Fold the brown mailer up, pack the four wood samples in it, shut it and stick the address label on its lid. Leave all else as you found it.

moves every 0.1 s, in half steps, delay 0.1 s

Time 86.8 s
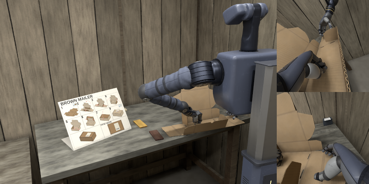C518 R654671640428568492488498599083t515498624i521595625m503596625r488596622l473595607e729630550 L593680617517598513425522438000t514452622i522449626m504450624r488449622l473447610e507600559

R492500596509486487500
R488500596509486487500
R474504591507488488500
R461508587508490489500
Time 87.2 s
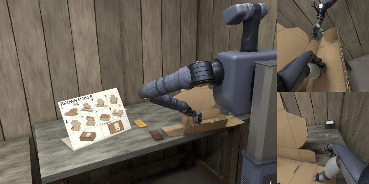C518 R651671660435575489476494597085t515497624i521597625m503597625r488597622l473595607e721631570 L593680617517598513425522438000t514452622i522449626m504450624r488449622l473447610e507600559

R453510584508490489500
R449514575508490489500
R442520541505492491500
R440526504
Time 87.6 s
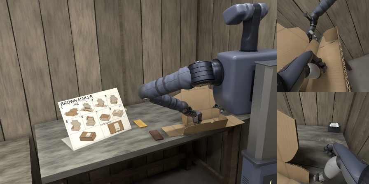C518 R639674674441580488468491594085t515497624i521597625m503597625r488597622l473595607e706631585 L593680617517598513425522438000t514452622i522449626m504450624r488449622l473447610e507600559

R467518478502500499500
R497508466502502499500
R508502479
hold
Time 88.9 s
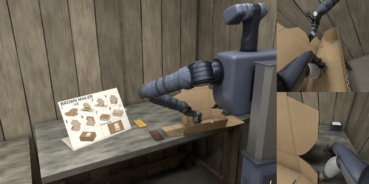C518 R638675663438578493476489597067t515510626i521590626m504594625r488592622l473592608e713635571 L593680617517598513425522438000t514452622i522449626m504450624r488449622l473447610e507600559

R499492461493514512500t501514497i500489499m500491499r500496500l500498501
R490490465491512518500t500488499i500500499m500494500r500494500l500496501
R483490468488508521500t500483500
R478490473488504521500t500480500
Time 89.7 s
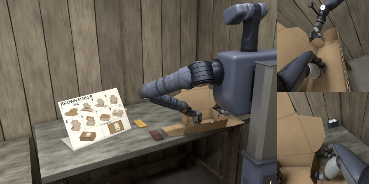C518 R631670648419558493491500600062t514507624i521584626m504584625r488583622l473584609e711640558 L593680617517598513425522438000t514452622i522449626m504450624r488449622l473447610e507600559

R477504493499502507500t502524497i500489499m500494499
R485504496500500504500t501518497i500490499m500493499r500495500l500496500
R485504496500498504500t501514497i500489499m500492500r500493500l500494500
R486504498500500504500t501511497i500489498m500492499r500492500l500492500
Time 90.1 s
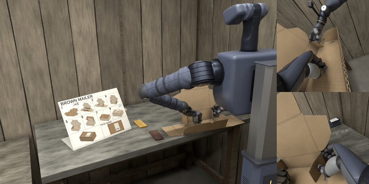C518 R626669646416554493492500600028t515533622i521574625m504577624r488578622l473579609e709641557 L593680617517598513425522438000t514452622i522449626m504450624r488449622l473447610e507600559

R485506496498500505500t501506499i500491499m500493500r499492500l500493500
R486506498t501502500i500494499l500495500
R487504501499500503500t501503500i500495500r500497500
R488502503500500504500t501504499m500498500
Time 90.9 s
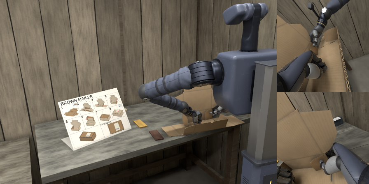C518 R621670646413549492492500600003t515545619i521562624m504564624r487565622l472567609e706642557 L593680617517598513425522438000t514452622i522449626m504450624r488449622l473447610e507600559

R486504504501500502500t501505499i499494499m500497500
R486504502i499493499r500497499l500498500
Rt502506499i500492498m500497500r500496499l500498500
Rt502506498i500491497m500496499l500498500
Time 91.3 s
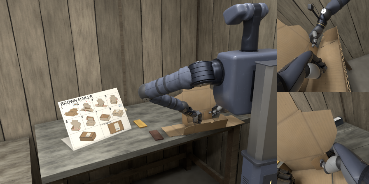C518 R620670647412548493492500600002t515546619i520562624m504563624r487563622l473564609e705643558 L593680617517598513425521437000t514452622i522450625m504451624r488449622l473447610e507600559

Rt502507498l500498500
Ri500491497m500496499
R488504499
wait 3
R493502494t501504499i500495499m500498499r500499500
R499502489499500498500t500501500i500499500m500499500r500499500
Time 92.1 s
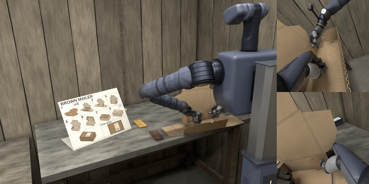C518 R620670646412548493492499600001t515546620i521562624m504562624r487563622l473561609e705643557 L593680617517598513425521437000t514452622i522450625m504451624r488449622l473447610e507600559

R507502488498500496500t500498500i500501500m500501500r500501500l500502500
R515502491499498494500t501500500i500500499m500499500r500499499l500501500
R519502498499500494500t501499500i500501500m500500499r500499499l500502500
R520502504499500494500t500498500i500502500m500501499r500500499l500503500
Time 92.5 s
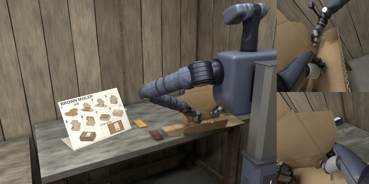C518 R622670644414550493492500600006t515543620i521563624m504565625r487567623l473563609e708642556 L593680617517598513425522438000t514452622i522449626m504450624r488449622l473447610e507600559

R521500508499500494500t500482502i500513500m500509499r500511499l500511500 L496526497
R521500508499502494500t500485503i500508501m500505500r501504498l500507500
R521500508499500494500t500476502i500512500m500511500r501509499l500511500
R519502509501500493500t500482502i500510501m500511501r501509500l500513500
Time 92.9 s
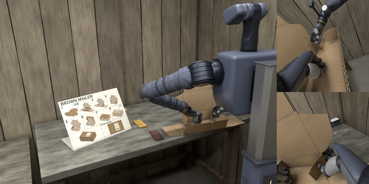C518 R627669645416554493492500600034t515525623i521574625m504573625r487574621l473573610e710641556 L593680617517598513425522438000t514452622i522450625m504450624r488449622l473447610e507600559

R517502512502500495500i500507500
R521500512500500496500t500498500i500501500m500501500r500502500l500503499
R543498517498500496500t500499500i499500500m500501500r500501500l500501499 L496526497
R562494520500500496500t500507500i500496500m500496500r500496500l499498500
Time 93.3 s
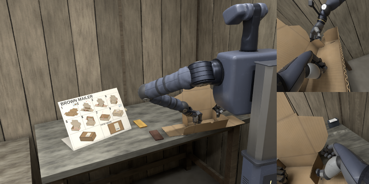C518 R633669647418557493492500600052t515514624i521580625m504580625r488581622l473582609e714639557 L593680617517598513425522438000t514452622i522450625m504450624r488449622l473447610e507600559

R561486498501498484500t500513500i500488500m500488500r500488500l499490500
R546478470503496472500i500488500r500488500l500487500
R522470457503496468500t500510500i500488500m500488500r500488500l500488500 Li498512495
R500466458502498466500t500509500i500488500m500488500r500488500l500488500
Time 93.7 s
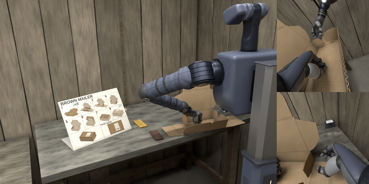C518 R644664642430571493490500599026t515527624i521568625m504568625r488568622l472570609e724633554 L593680617517598513425522438000t514452622i522450625m504451624r488449622l473447610e507600559

R476460463504498465500t500509500i500495500m500495500r500494500l500495500
R456458463504496465500t500503500i500495500m500494500r500495500l500495500
R443464467502496466500t500503500i500497500m500497500r500497500
R431474470503496468500t501504499i500496499m500497499
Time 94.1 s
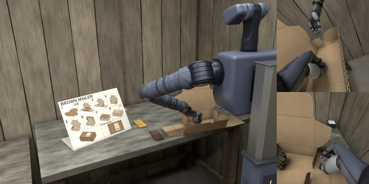C518 R637656633451587494488500599011t515534624i521560626m504559626r488560622l472562609e718636557 L593680617517598513425522438000t514452622i523450625m504451624r488449622l473447610e507600559

R418490476504496467500t500502500i500499500m500499500
R407506481504498465500
R402512484502498466500
R409518485503496468500
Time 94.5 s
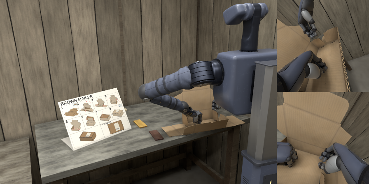C518 R618656628475597496486500599008t515536624i521559626m504558626r488559622l472561609e697643567 L593680617517598513425522438000t514452622i523450625m505451624r488449622l473447610e507600559

R440550490502496481500
R473584495
R490592498500500500500
R496580500
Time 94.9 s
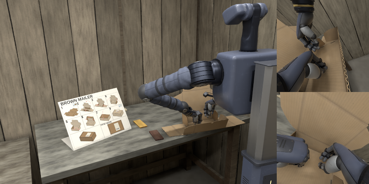C518 R610671626484599497485500599008t515536624i521559626m504558626r488559622l472561609e690645565 L593680617517598513425522438000t514452622i523450625m505451624r488449622l473447610e507600559

R496560500
R498540501
R501530502
R502530499
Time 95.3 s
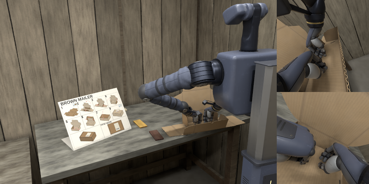C518 R609679626483599499485499599007t515535624i521559626m504556624r488557621l472561609e690645562 L593680617517598514425522438000t514452622i523450625m505451624r488449622l473447610e507600559

R501532497m500503502r500502501
Rm500504502
Rr499503501
Rm500505503
L496518500
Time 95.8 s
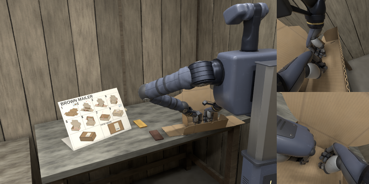C518 R609679626483599499485498599007t515536624i521559626m504556624r488558621l472561609e690645562 L593680617517598514425522438000t514452622i523450625m504451624r488449622l473447610e507600559

Rt500499500m500505503 L490480507
Rm500506504r500503501 L485434516
Rt501499501 L485404525499498498500m500506497
Rm500507504r500504502 L484408518498496496500t503486493i497511495r500499500
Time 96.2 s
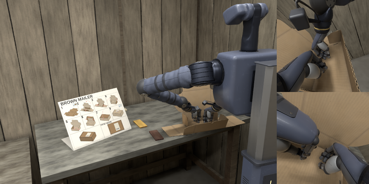C518 R609679626483599499485499599007t515535624i521559626m504556624r488558621l472561609e690646562 L591667619517598513425521437000t514451622i523450625m504450625r488449622l473447610e504589561

Rm500508505 L474440506494486492500t502498498i498502498m500496499r499491501l498493501
Rr499504502 L464472493491476486500t501522503i500482502m500484501r499477501l498481502
Rm500509505 L456490485492472484500t502535504i499468501m499469501r500475500l500470500
L455496484493470481500t502531503i501472500m500474500r501477499
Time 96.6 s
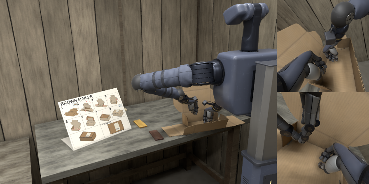C518 R609679626483599499485498599006t515536624i521559626m504556624r488558621l472561609e690646562 L584658617523597512438524425022t515470625i523433627m504433626r487429623l470427612e497587551

Rm500510505 L457496483492468479500t500521500i498483498l502487498
Rt501498501m500511505r499505502 L457496483491468480500m501493499r500493499l501495498
L456498481492470482500
Rm499512506 L456498481492470482500i500499500m500498500
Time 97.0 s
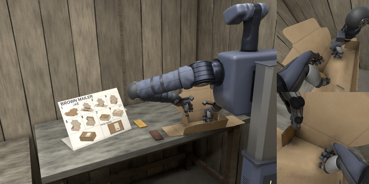C518 R609679626483599499485498599006t515536625i521559626m504556624r487558621l472561609e690646562 L575656612535593513462527411059t515490625i521416625m504416625r488416622l472414609e492592534

R502532499 L457498483491468480500
Rm499512506 L458500482492468479500
Rt501497500m499513506r500505502 L463504478493470481500
L470506474492470482500e497504442
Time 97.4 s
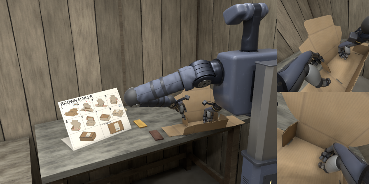C518 R609679626483599499485498599006t515536625i521559626m504556624r487558621l472561609e690646562 L566655606545588518489526404060t515491625i521416625m504416625r487415622l472413609e490595519

Rm500514506 L475510470492470482500e501504445
Rm500515507 L480516467492468479500
Rm500516507r500506503 L483518464491468480500
L485518463491470480500
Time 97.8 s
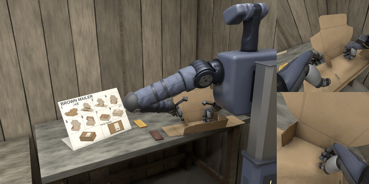C518 R609679626484599499485498599007t515535624i521559626m504556624r488558621l472561609e690646562 L562657598552582525516519403060t515491625i521416625m504416625r487415622l472413609e491596506

Rm499517507r499506503 L485518463492470482500
Rt501498501m499518507 L485520463492468482500
L485520463491468480500
Rm499519507 L485520463491468480500
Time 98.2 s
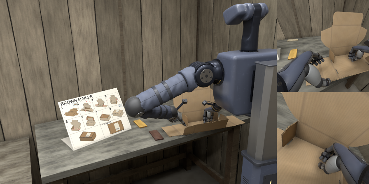C518 R609679626484599500485498599007t515536624i521559626m504556624r488558621l472561609e690646562 L559660589557575533540510409060t515491625i521416625m504416625r487415622l472413609e493597495

Rm499519507r499507503 L489520463492470482500e510498464
Rm499520508 L497524461494474483500e513504465
L521538459495482489500
Rm499521508 L549552457497492495500
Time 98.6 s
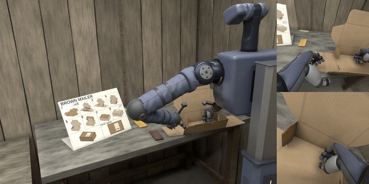C518 R609679626484599500485498599007t515536624i521559626m504556624r487558622l472561609e690646562 L560666579558570541558500418060t515491625i521416625m504416625r487415622l472413609e497599486

Rt501497501 L567560469499498498500
Rm499522508 L570558485i500501500r500501500l500501500
L541534512t500495500i500503500m500501500
Rm499523507 L505512531497502499500t501500500i500501500m500500501
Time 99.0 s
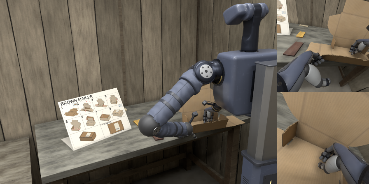C518 R609679626484599500485498599008t516535625i521559626m504556625r487559622l472561609e690646562 L572676575558570542559500419058t515490625i521417625m504416625r488416622l472414609e509614481

L490502527t500496500i500502500m500502500
Rm499524507 Lt500501500i500499500m500501500
Rt500498500
L500502504
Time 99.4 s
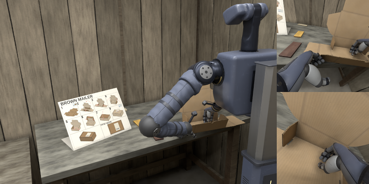C518 R609679626484599500485498599008t516535625i521559626m504557625r487559622l472561609e690646562 L571676578559570541558499419056t515489625i521418625m504417625r488416622l472414609e508614483

Rm499524508 L499502507500502500500
Rt500499500r500506502 L492500521502510499500i500499500
L487496537501516497500r500501500
Rm499525508 L487496544500520496500
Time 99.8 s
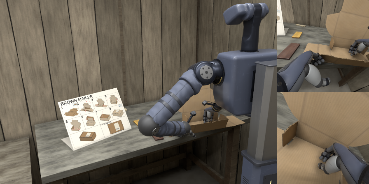C518 R609679626484599500485498599009t516534625i521559626m504557625r488559622l472561609e690646562 L570675581562569538552500415057t515489625i521417625m504417625r488416622l472414609e505613487

Rt500501500 L490494544502522495500t500502500i500497500m500498500r500498500l500500501
L495494542503520492500r500498500
Rt499501500 L503494540502518490500t500503500i500496500m500498500r500497500l500498500
Rt499501500 L513492538504516489500i500495500
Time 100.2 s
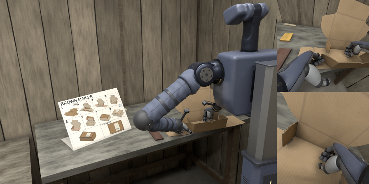C518 R609679626484599500485498599009t515534625i521559626m504557625r488560622l472561609e690646562 L570674589571564529538499408060t515491625i521416625m504415625r488415622l472414609e500611496

Rt499501500 L520490533505514487500r500499500
Rt499502500m499526508r499505502 L526492528503512488500
L531494523503512488500t500498500i501501500m500502500r500502500l500502500
Rr499504501 L532496521503508488500t500495500i501503500
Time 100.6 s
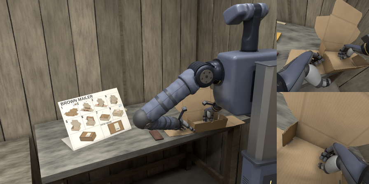C518 R609679626484599500485498599009t515535625i521559626m504558625r487560622l472561609e690646562 L576671594579556523529499404063t515492625i520413625m504415625r488414622l472413609e501613502

Rt499502499 L533500518t501488499i500507500m500503499r500506500l500505500
L525502515500500496500t501481497i500511499m500506499r500506500l500505500
L514502511t501478496i500513499m500508499r500507500l500506500
Rt500499500m500526508 L509504509t501481496i500513498m500509499r500507500l500507500
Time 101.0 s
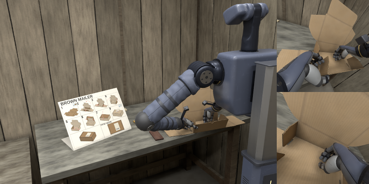C518 R609679626484599500485498599007t514537624i521559626m504557624r487560622l472561609e690646562 L582670596582552523528499404037t516475623i521424625m504422624r488421622l472419609e503617504

Rr500503502 L508504512t501485497i500511499m500509500r500508500l500508500
L509504514499500498500t501490498i500509499m500508500r500508500l500508500
L510504513t500497500i500505500r500507500l500506500
Rr500502501 L510504513t500501501m500503500r500506500l500506500
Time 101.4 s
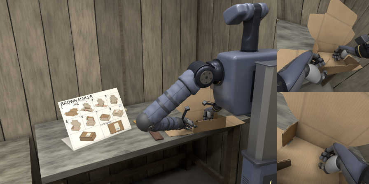C518 R609679626484599500485498599008t514535624i521559626m504557625r488560622l472561609e690646562 L583671597582552523528499404017t515465621i521434624m504432624r488431622l472429609e504619505

L510504511t501499501i500502500m500502500r500505500
Rm499527508 L511502508501500497500t501491498i500504500m500503500
L512502507t501491498i500503500r500501500
L512502507t501494499i500503500m500503500r500503500l500504500
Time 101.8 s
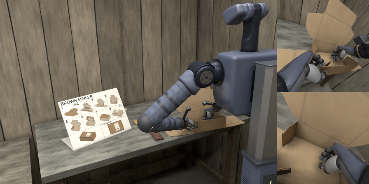C518 R609679626484599500485498599008t514535624i521559626m504558624r488560622l472561609e690646562 L586671598583551524528499404012t515463621i520437624m504435624r488436622l472433609e505620505

Rr499501501 L512500507t502495499i500504499m500503500
L513498505t502490496i500507498m500504499r500503500
L514498502t502489496
Rr500501501 L514498502t502489496i500506498m500504499r500503500l501502500e501502506
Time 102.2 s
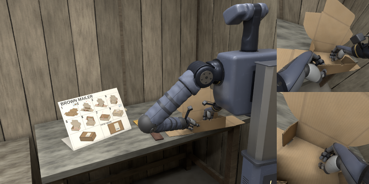C518 R609679626484599500485498599008t514535624i521559626m504557624r487560622l472561609e690646562 L588670598583551524528499404005t515459620i520440623m504439623r488439622l472437609e506621506

L517496503i500507499e502502508
L516496506t504490497m500503500l500502500e503504505
Rr500500501 Lt505489496i500508498m500504499r500503499l500502500e502504504
Re509498500 Lt505488496l500503500
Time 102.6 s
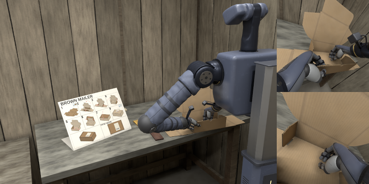C518 R609679626484599500485497599008t514535624i521559626m504558625r487560622l472561609e690646562 L589670597582551524528499404004t513459621i520441624m504440624r487441622l472439609e506621506

Rr500499501 Lt505487496i500508498m500504499r500503499
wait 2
Lt506485495i500509497m501505499l500501500
Rr501499500
Rm500527507r501498500
R501530497
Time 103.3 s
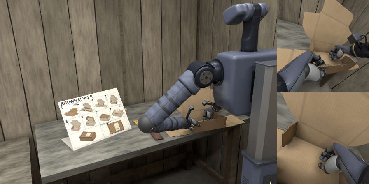C518 R609679626484599500485497599008t514535624i521559626m504558625r488560622l472561609e691645563 L589670597583551524528499404003t514459622i520441625m504441625r487442622l472442609e506621506

R501520497
R502508499 Lt507485494m500506498l500501500
R500496500 Lt507484493i500511496m500507497l500502500
R500490500496498502500m500516505r499501499 L504500500
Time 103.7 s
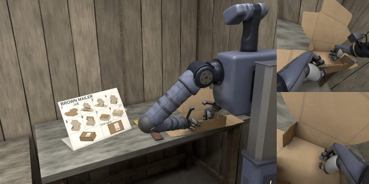C518 R609678626484599499485499599014t514535624i521559626m504569628r488558622l472561609e690645563 L590670598583551524528499404004t515460622i521441625m504441625r487442622l472443609e507622507

R501492497496492502500m499511503 L510500489499494498500
R501496493498486501500m500498500 L516500482500486500500
R504498489500484500500m500489498 L520500477500482500500
R504500489499482503500m500481495 L520502477500482500500
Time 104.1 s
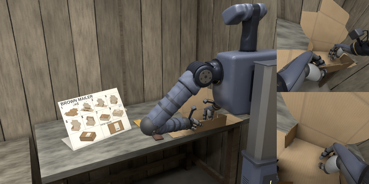C518 R609677625484599496478500598019t514535624i521559626m504580632r487559621l472561609e693644564 L593669596581550529534499406003t516460622i521441625m504441625r487442621l472444609e512626500

R502500490499482503500m500483495 L520502477500482500500
R500502491500484500500m500488496 L517502481500484500500
R499514494500490500500 L510500489500490500500
R499524498 Le504502498
